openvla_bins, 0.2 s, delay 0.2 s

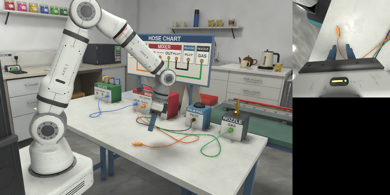R 21 124 915, -25 93 26, 10 -24 97, 30. Base. Camera 450, 2 -96 -27

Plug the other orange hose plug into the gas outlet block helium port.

120 138 130 129 120 129 71 128 128 128
